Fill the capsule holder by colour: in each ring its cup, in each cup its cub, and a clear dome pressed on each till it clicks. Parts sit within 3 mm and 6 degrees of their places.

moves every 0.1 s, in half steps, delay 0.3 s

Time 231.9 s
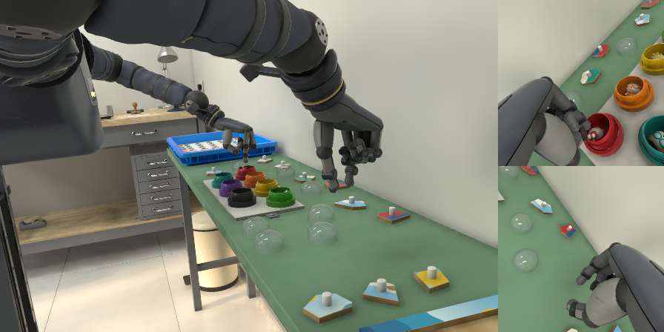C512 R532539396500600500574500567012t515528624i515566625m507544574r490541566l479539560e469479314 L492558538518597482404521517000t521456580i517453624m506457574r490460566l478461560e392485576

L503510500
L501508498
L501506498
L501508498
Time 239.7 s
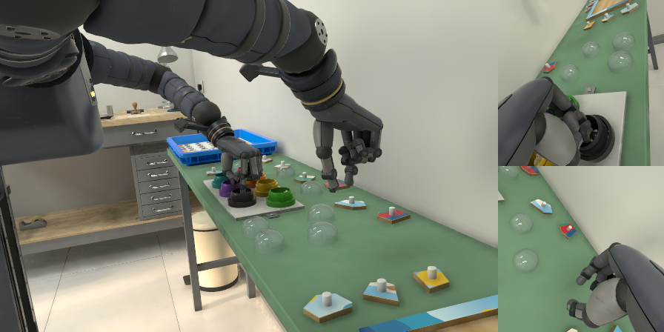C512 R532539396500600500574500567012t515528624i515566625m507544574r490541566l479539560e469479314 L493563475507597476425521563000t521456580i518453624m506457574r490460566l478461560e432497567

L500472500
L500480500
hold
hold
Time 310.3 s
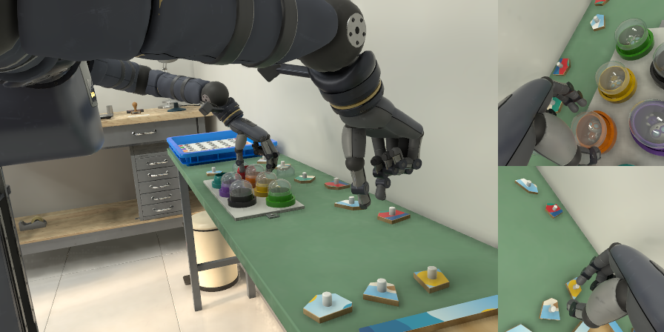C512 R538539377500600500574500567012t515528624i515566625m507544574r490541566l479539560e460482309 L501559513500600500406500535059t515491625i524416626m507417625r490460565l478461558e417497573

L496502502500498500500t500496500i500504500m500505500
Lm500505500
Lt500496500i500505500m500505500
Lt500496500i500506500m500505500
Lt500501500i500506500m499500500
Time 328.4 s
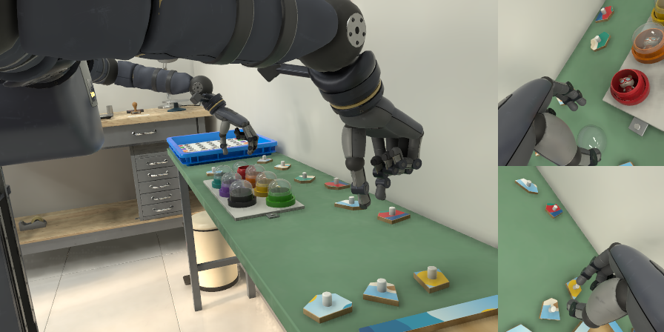C512 R538539377500600500574500567012t515528624i515566625m507544574r490541566l479539560e460482309 L489555560500600500402500521063t515492625i524414626m506414625r490460566l479460560e389487576

hold
hold
hold
L500514500
L499530502
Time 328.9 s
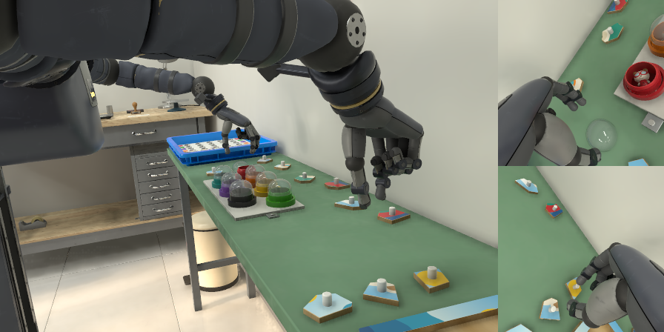C512 R538539377500600500574500567012t515528624i515566625m507544574r490541566l479539560e460482309 L489555563500600500402500518063t515492625i524414626m506414625r490460566l479460560e389488576

L496550502
L499558502501498498500
L498548499
L500528500500500500500e512498501
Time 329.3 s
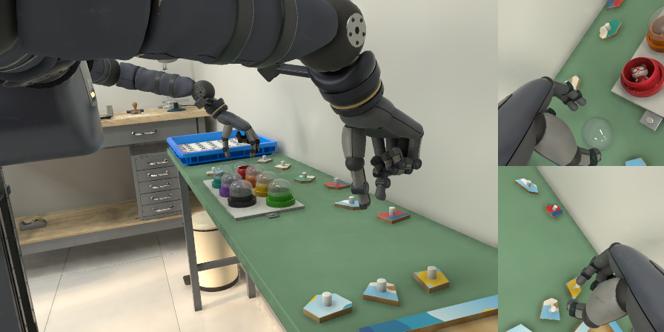C512 R538539377500600500574500567012t515528624i515566625m507544574r490541566l479539560e460482309 L489561563500600500402500518063t515492625i524414626m506414625r490460566l479460560e391489576

Le504496501
L500500500
hold
Lt500496500i500503500m500504500
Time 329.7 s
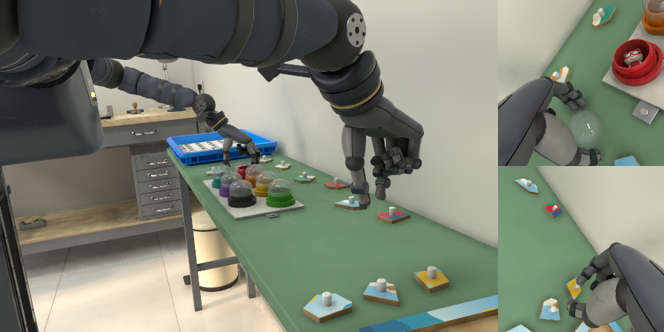C512 R538539377500600500574500567012t515528624i515566625m507544574r490541566l479539560e460482309 L489568563500600500402500517063t515492625i524414626m506414625r490460566l479460560e393490576

Li500504500m500505500
Lt500496500m500505500
Lt500496500i500504500m500505500
Lt500496500i500504500m500505500
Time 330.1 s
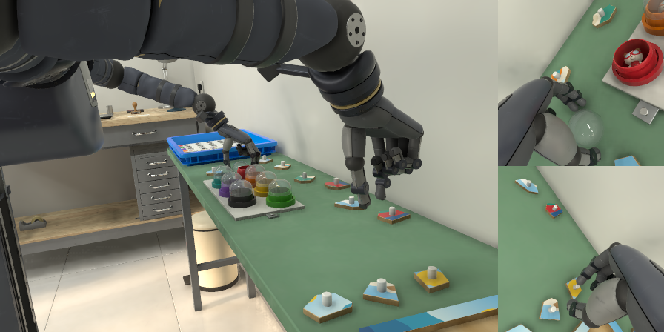C512 R538539377500600500574500567012t515528624i515566625m507544574r490541566l479539560e460482309 L489569563500600500402500518058t515490625i524416626m506417625r490460566l479460560e392490576

Lt500496500i500505500m500505500
Lt500501500i500505500m500501500
Li500506500
Lt500499500i500501500m500501500
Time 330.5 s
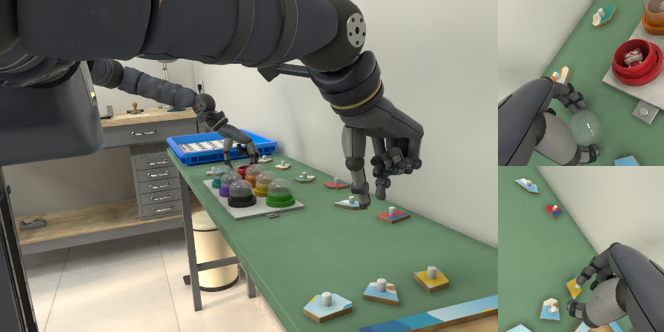C512 R538539377500600500574500567012t515528624i515566625m507544574r490541566l479539560e460482309 L489569563500600500402500518050t515487625i524421626m506422626r490460566l479460560e392490576

Lt501493499i500501499m500504499r500500499l500500499
Lt501488499i499503499m500505499r500500497l500500498
Lt501487498i499505499m500506498l501500497
Lt500488499r500500497
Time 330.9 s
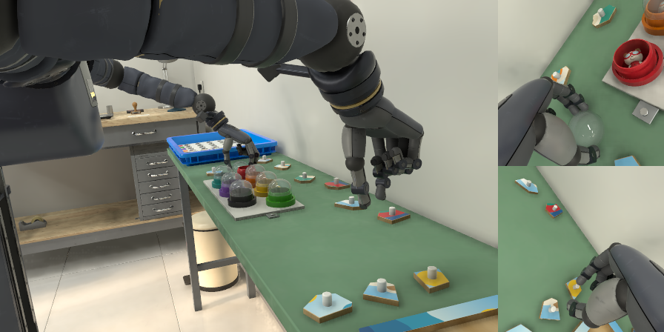C512 R538539377500600500574500567012t515528624i515566625m507544574r490541566l479539560e460482309 L489569563500600500402500517049t515488624i524424626m506423626r490460566l479460559e392490576

Li499507499m500507498r500500497l501499498
Lm500507499l500500498
Lt501488499r499500497l500500498
hold
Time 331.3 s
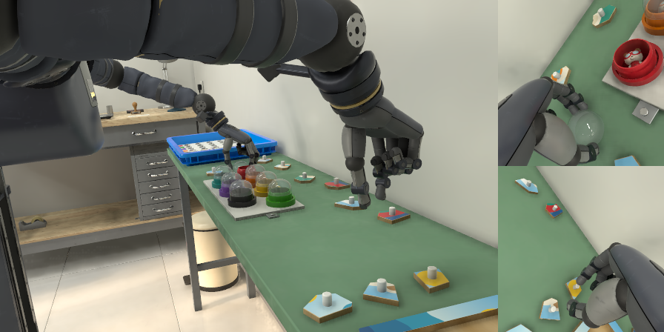C512 R538539377500600500574500567012t515528624i515566625m507544574r490541566l479539560e460482309 L489569563500600500402500517047t515486624i524424625m506423625r491460562l479460556e392490576

Lr500500497l500499498
L500496500
L501488498
L503472490r500499498l500499498
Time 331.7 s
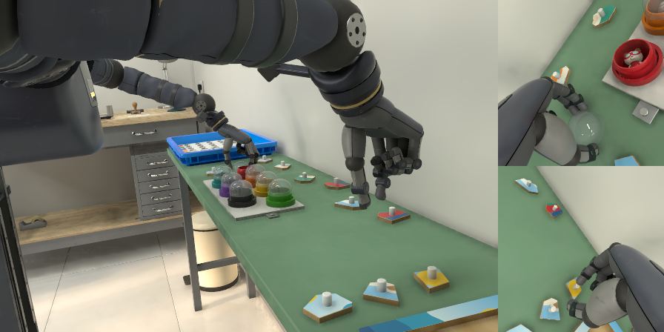C512 R538539377500600500574500567012t515528624i515566625m507544574r490541566l479539560e460482309 L489569563500600500402500517046t515486624i523425625m506424625r490460559l479460554e392490576

L504458478
L508450456
L511450436r499499499
L516464419
